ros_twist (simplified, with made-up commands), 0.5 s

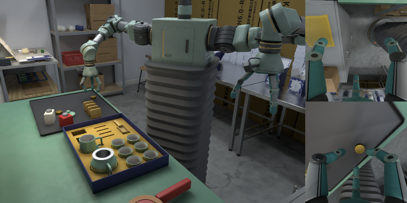R 104 -551 969, 0 0 -100, -92 39 0, 60, tips 0 -38 146, 33 19 147, -33 19 146. L 375 403 1181, 0 0 -100, 0 -100 0, 142, tips 0 82 147, 71 -41 147, -71 -41 147. Base. Camera 1157 428 1456, -82 -43 -38, -47 88 0

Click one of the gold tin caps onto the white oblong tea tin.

right_twist: {linear: {x: -0.006, y: -0.004, z: -0.017}, angular: {x: 0.00, y: 0.00, z: 0.00}}
right_gripper: {position: 0.060}
right_thumb: {thumb_x: 0.000, thumb_y: 0.000, thumb_z: 0.000}
right_index: {index_x: 0.000, index_y: 0.000, index_z: 0.000}
right_middle: {middle_x: 0.000, middle_y: 0.000, middle_z: 0.000}
left_twist: {linear: {x: 0.001, y: 0.000, z: 0.000}, angular: {x: 0.00, y: 0.00, z: 0.00}}
left_gripper: {position: 0.142}
left_thumb: {thumb_x: 0.000, thumb_y: 0.000, thumb_z: 0.000}
left_index: {index_x: 0.000, index_y: 0.000, index_z: 0.000}
left_middle: {middle_x: 0.000, middle_y: 0.000, middle_z: 0.000}
cmd_vel: {linear: {x: 0.000, y: 0.000}, angular: {z: 0.000}}
